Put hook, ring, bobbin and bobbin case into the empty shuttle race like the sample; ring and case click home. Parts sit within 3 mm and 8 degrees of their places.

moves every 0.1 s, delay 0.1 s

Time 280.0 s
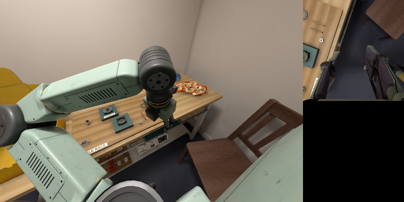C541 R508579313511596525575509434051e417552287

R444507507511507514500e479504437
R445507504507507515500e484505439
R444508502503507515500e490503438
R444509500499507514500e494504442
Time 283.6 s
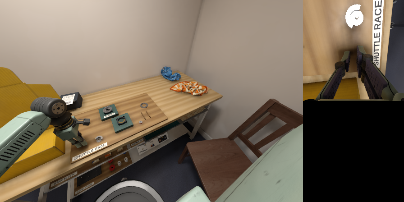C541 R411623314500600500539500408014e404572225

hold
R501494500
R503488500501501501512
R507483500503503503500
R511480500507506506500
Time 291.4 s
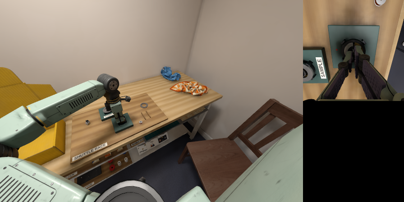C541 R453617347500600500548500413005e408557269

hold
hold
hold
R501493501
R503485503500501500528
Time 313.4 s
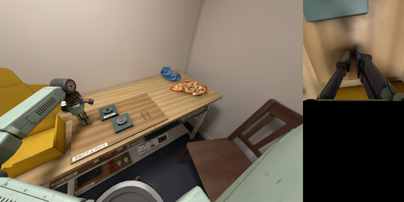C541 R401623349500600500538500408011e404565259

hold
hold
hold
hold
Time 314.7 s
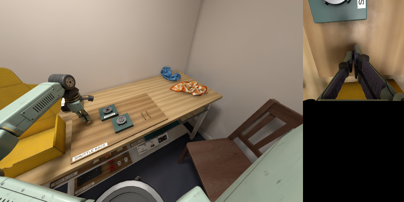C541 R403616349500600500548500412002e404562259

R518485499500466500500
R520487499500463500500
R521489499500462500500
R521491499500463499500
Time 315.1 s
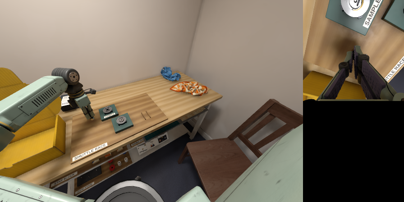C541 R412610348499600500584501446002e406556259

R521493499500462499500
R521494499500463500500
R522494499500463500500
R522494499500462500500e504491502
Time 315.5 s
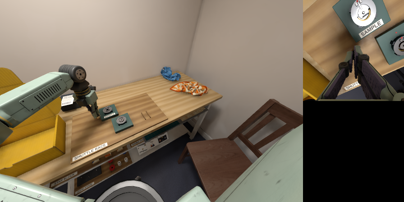C541 R421607348500600500600500500002e408550259

R523495499500462500500e501500503
R523497499500462500500e501499504
R523498499500462500500e499504505
R522497499500463499500e500502505
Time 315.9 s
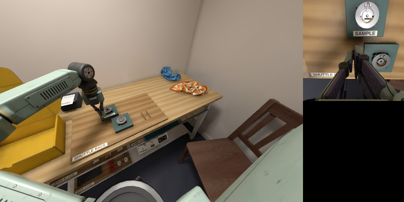C541 R431605347499600500584501555002e409547260

R522498499500463499500e503496505
R523498499500462500500e501501507
R523499499500463500500e501501507
R523501499500462500500e502498507
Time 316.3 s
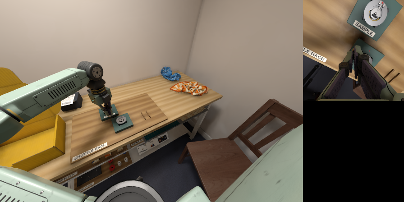C541 R441604347500600500542500591002e409548262

R523502499500462500500e501502508
R523502499500462500500e502500508
R521504499500464499500e502501508
R518505500500469499500e500506508
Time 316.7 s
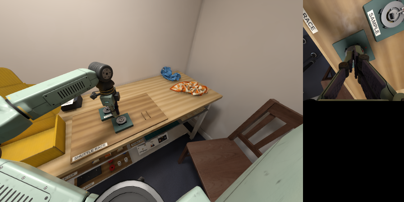C541 R451604347499600500487500599002e410547266

R514506500500475500500e500505507
R508505500500483500500
R504504500500489500500
R501503499500494500500
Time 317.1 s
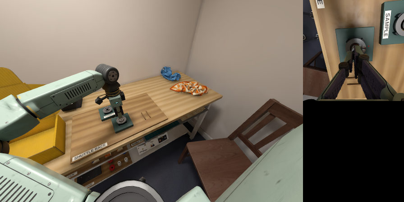C541 R456607347500600500456500590002e410548268

hold
hold
hold
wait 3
R500506500
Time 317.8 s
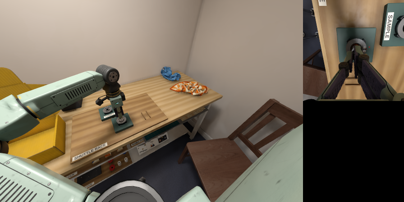C541 R456607346500600500452500588002e411548268

R500512500
R500512501
R500510501
R500508500
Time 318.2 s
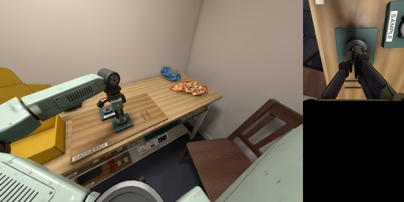C541 R456612347500600500453500588002e410549269

R500506499
R500504500
R500503500
R500503500
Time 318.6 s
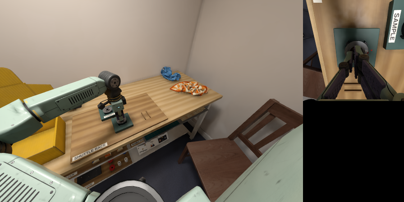C541 R456614346500600500453500588002e410551269

hold
R500502500
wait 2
R500503500
R500506500
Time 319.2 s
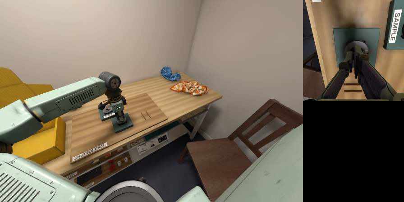C541 R456615346500600500453500588002e410551269

R500508500
R500509500
R500510500
R500510500
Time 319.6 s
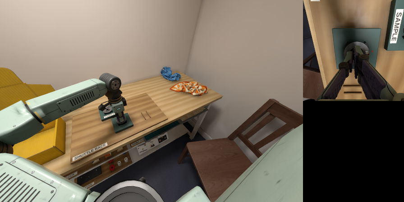C541 R456616347500600500452499588002e409552269

R500511500
R500513500
R500514500
hold
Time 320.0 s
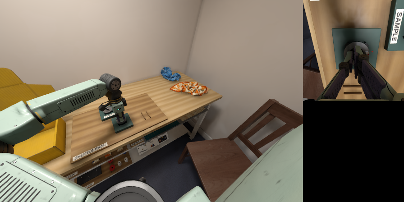C541 R456617347500600501452499588002e409552270

hold
R500508500
R500504500
R500500500
R500498500
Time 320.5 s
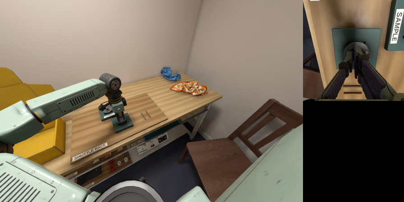C541 R456616347500600500452500588002e409551269

R500497500
hold
hold
R501498500500500500510
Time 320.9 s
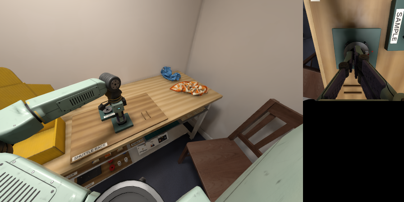C541 R456616346500600500453500588002e410551269

R501498499500500500504
hold
R499500500
hold
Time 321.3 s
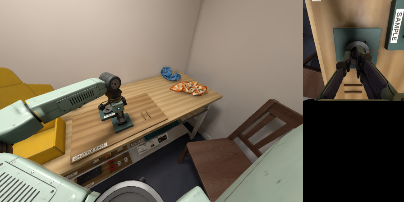C541 R456616346500600500453500588010e410551269

hold
hold
R501493499
R501485498502500501540
R501479497508500503540
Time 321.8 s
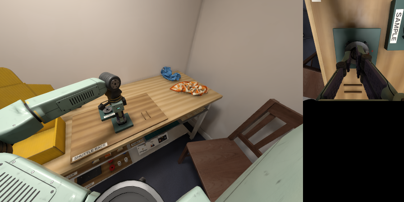C541 R456615346500600500453500588010e410551269

R502477495515500505540e497490473
R502474492523500508540e496490460
R503473490527500510540e497492455
R505472487520500507538e495505467
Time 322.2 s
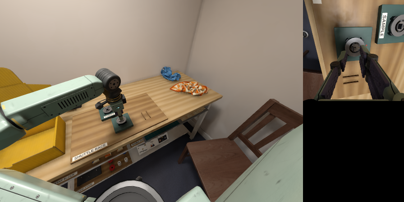C541 R457605344492597521453478586032e409546258

R505474486511500503500e496510481
R504480490504500501500e498503490
R503486493
R501493496
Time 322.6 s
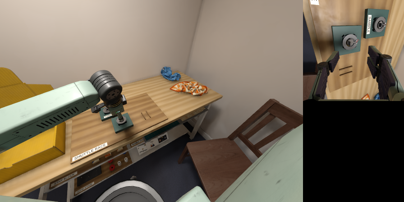C541 R459593339485590541456457579068e408547247

R500498499
hold
hold
hold
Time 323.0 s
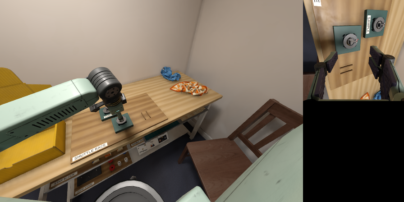C541 R459592338485590541456457579070e408546246

hold
hold
hold
hold
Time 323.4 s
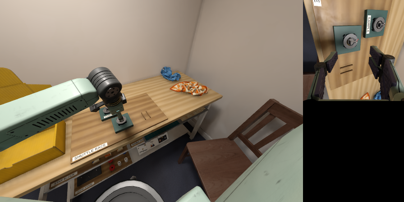C541 R459592338485590541456457579070e408546246

hold
hold
hold
hold
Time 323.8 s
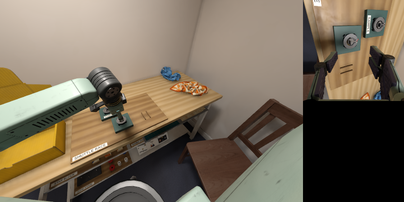C541 R459592338485590541456457579070e408546246

done
